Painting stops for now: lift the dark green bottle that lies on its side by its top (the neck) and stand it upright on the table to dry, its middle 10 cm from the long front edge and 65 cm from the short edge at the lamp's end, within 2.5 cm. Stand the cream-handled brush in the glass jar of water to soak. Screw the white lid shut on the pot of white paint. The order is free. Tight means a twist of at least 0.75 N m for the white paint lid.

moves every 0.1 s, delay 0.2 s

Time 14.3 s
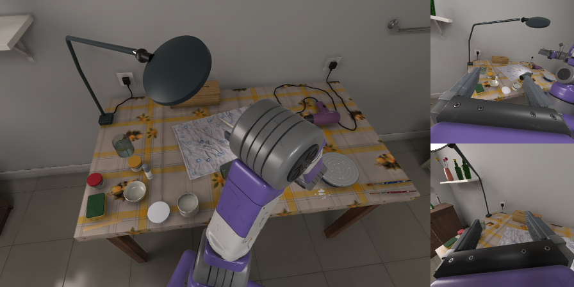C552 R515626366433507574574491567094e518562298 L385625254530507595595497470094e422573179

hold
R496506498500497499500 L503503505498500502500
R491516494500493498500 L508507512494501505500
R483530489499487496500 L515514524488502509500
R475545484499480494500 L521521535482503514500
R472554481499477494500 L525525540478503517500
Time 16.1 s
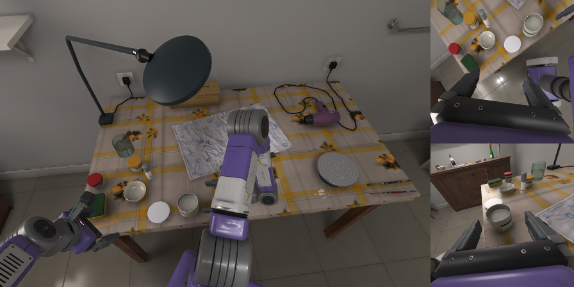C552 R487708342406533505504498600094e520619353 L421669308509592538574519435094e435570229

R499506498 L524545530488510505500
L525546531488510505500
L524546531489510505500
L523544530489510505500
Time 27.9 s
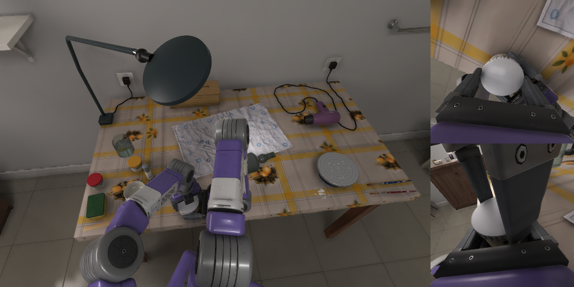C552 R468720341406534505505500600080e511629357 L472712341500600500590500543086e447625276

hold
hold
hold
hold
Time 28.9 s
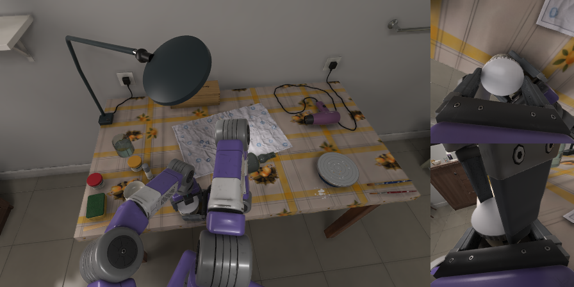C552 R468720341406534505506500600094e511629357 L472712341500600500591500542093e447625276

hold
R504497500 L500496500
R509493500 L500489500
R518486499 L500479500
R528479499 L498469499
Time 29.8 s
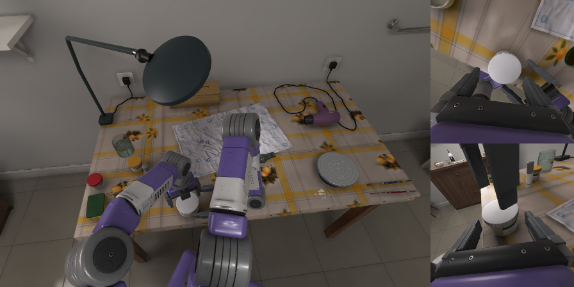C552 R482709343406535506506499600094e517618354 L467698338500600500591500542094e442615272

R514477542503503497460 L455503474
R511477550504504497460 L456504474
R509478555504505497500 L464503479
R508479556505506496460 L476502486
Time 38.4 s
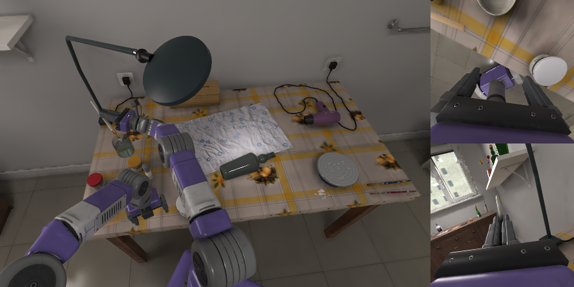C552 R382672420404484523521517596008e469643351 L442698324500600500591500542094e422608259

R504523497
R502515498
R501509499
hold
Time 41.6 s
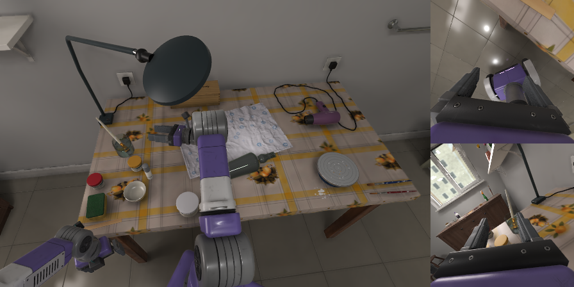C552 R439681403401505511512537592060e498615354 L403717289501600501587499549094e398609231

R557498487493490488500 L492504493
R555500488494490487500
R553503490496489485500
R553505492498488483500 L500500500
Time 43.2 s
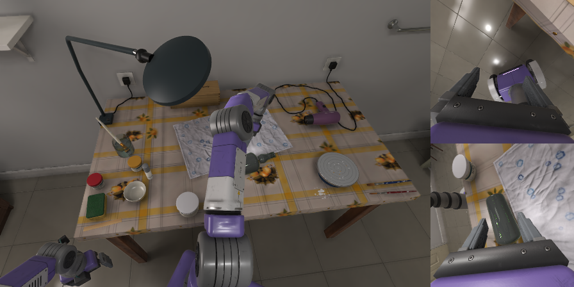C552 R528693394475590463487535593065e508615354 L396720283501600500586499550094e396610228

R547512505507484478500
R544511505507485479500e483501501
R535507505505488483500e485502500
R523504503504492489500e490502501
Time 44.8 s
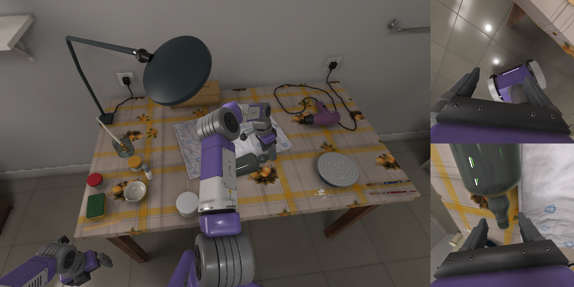C552 R559713395530593479469531590065e501621356 L396720283501600500586499550094e396610228

R502509498
hold
hold
R500500500500500500460
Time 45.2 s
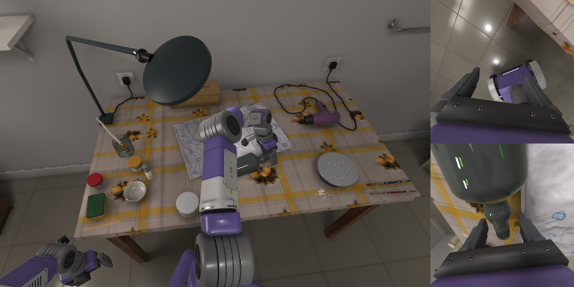C552 R561717394530593479469531590065e502624357 L396720283501600500586499550094e396610228

R500500500500500500460
R500500500500500500460
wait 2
R500500500500501500460
R500500500500501500460
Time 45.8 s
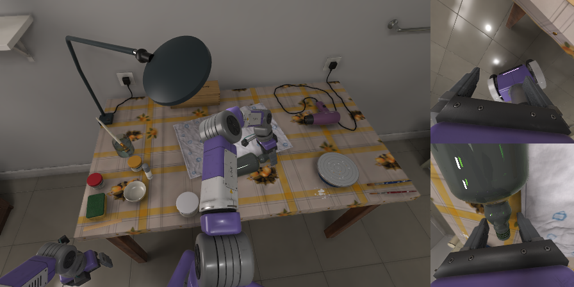C552 R561717394530593479469531590047e502624357 L396720283501600500586499550094e396610228

R500500500500500500500
hold
hold
hold
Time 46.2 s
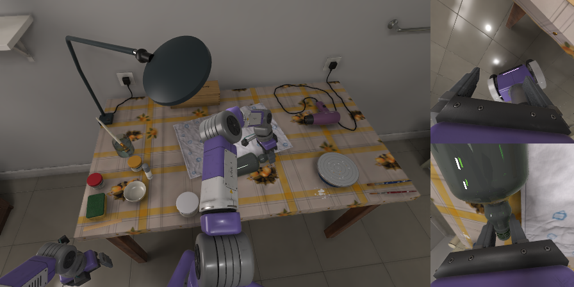C552 R561717394530593479469531590031e502624357 L396720283501600500586499550094e396610228

hold
R499492499501500496500
R496483498503500492500
R492469497505500486500
R489459493506502481500
R486455486506505478500
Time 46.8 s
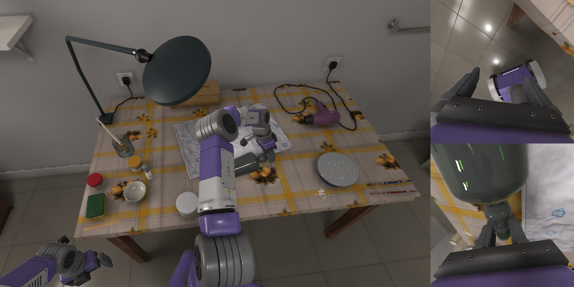C552 R560712393538591482472530591031e493618355 L396720283501600500586499550094e396610228

R484456480506507478500
R482459477506509478500e438504476
R480460476505509478500
R474462480505507477500
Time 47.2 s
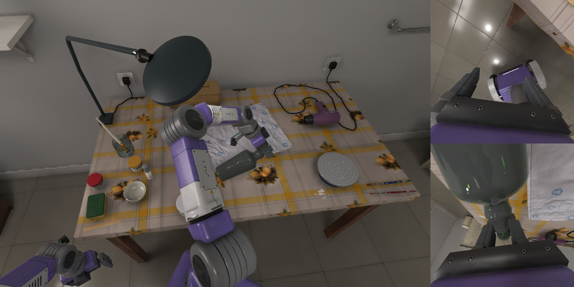C552 R554694387563576486489527596031e468614346 L396720283501600500586499550094e396610228

R468464485505504476500
R463467488504502475500
R461470490504501475500
R460473490504500475500
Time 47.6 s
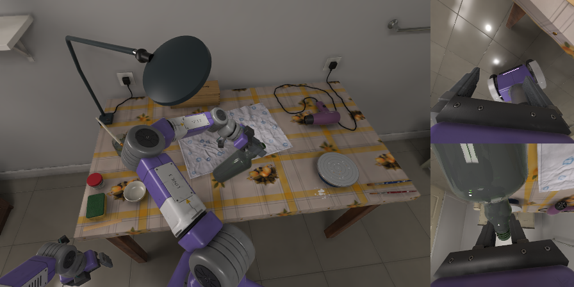C552 R541678379585551485506519598031e443625332 L396720283501600500586499550094e396610228

R459475488504501476500
R462475485504501476500
R468474482504501476500
R479476477503501478500
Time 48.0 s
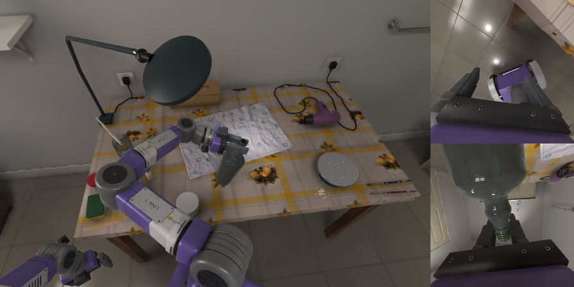C552 R524666374598517487512509599031e431643315 L396720283501600500586499550094e396610228

R493479474503501482500
R514488473502502488500e497514486
R529498474500503495500e500503498
R531507479e501501502
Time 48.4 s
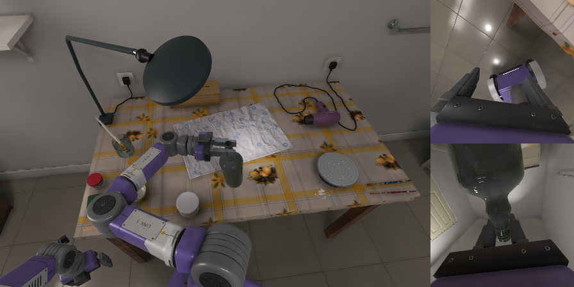C552 R517657364598489486514500599030e428654305 L396720283501600500586499550094e396610228

R523511485500501500500
R515511490
R509507494
R504503498
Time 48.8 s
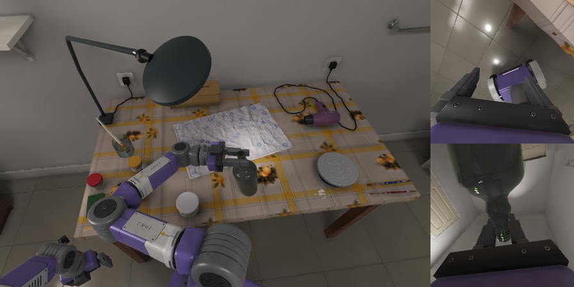C552 R528660356598486484516499599030e428656305 L396720283501600500586499550094e396610228

hold
hold
hold
hold
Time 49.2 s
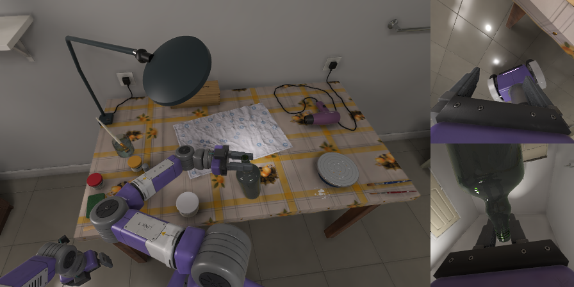C552 R530662355598487484517499599030e428657306 L396720283501600500586499550094e396610228

R500501499499500498500
R500504500e500499501
R500506500e500496503
R499507500e501497504
R499506500
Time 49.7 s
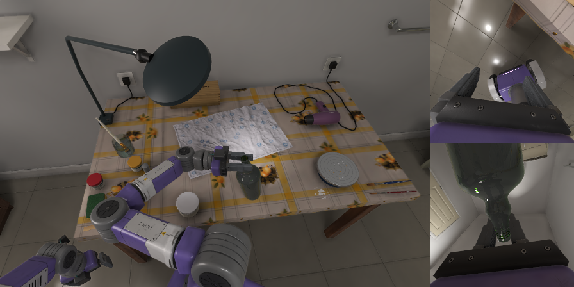C552 R530663355598485484516500599030e428656306 L396720283501600500586499550094e396610228

R500505500
R501503499500500499500
hold
R500502500
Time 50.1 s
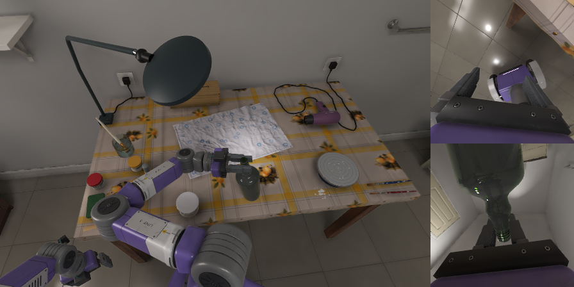C552 R530666355598485484517500599030e429657307 L396720283501600500586499550094e396610228

hold
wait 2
R501499500
R501497499500500501500
R500495499501500504500
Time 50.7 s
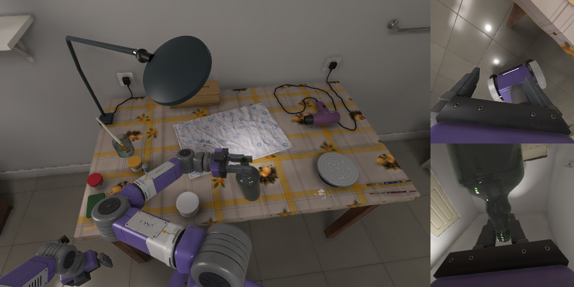C552 R530666355598485484516500599030e429657307 L396720283501600500586499550094e396610229

R500494499502500506500
R500496500502500508500
R501499500501500509500
R501500500502500509500
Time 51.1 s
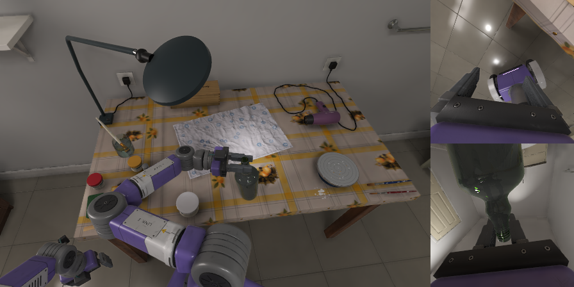C552 R530665355598495483517499599030e428650307 L396720283501600500586499550094e396610228

R500500499502500508500
R500499499501500506500
R500499500500499503500
R500499500500500501500
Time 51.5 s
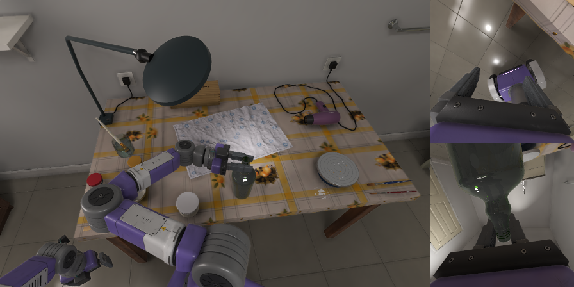C552 R530665355598508483517499599030e427641308 L396720283501600500586499550094e396610228

hold
hold
R499502501501500501500
R499505501
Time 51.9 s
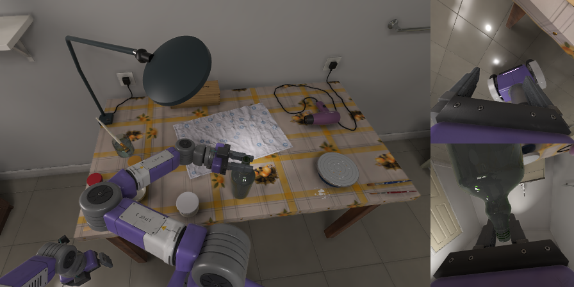C552 R530665355598509483517500599030e427640308 L396720283501600500586499550094e396610228

R499506501
R500505500
R500503499
R500502499
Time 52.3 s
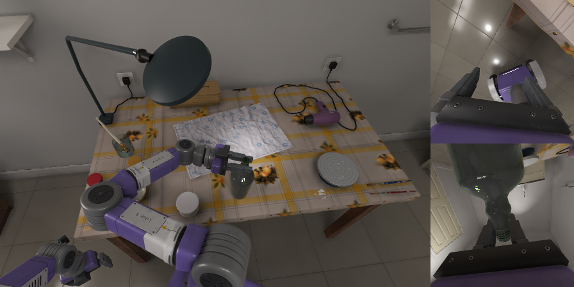C552 R530668355598510484517499599030e427641309 L396720283501600500586499550094e396610228

hold
hold
R500499500500500500500
hold
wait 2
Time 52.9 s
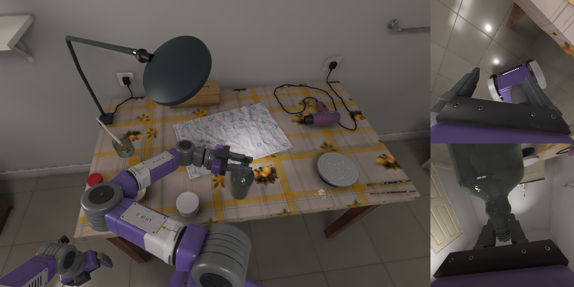C552 R530668355598509484517499599030e427642309 L396720283501600500586499550094e396610228

R500500500500500500526
hold
hold
hold
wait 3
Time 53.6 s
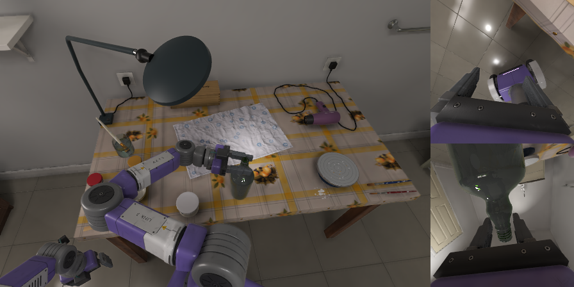C552 R530668355598509484517499599057e427642309 L396720283501600500586499550094e396610228

hold
R498500500
R493498501500500501500
R485494503
R475488504
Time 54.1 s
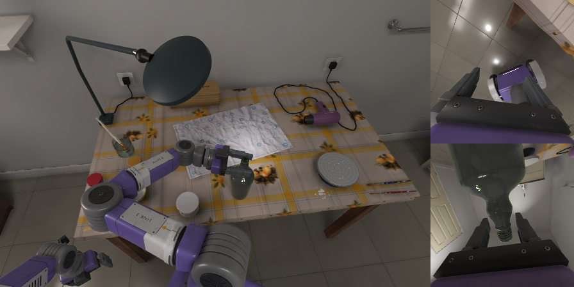C552 R529668356598510483517499599056e427641308 L396720283501600500586499550094e396610228

R468483505
R467482505
R472484504
R480489503
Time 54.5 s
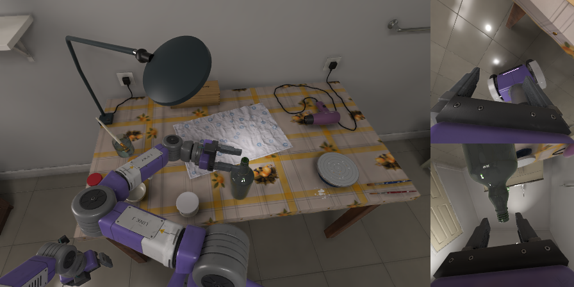C552 R516661358598510484516499599056e425636303 L396720283501600500586499550094e396610229

R488494502
hold
hold
hold
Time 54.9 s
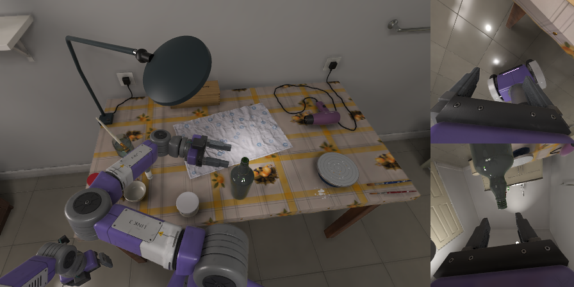C552 R510658359598510484517499599056e425634301 L396720283501600500586499550094e396610228

hold
hold
R500499500
hold
R500500500
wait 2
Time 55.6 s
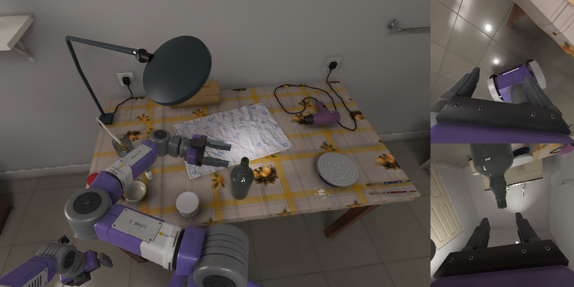C552 R510658359598510484517499599056e425634301 L396720283501600500586499550094e396610228

hold
hold
hold
hold
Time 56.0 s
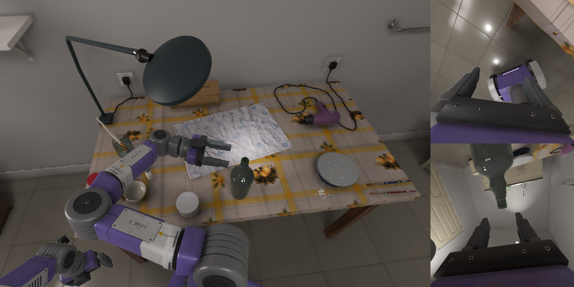C552 R510658359598510484517499599056e425634301 L396720283501600500586499550094e396610228

hold
hold
hold
hold
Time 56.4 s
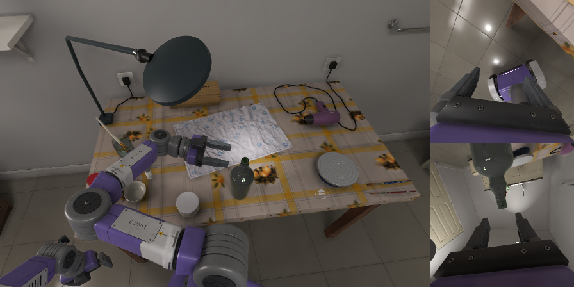C552 R510658359598510484517499599056e425634301 L396720283501600500586499550094e396610228

done
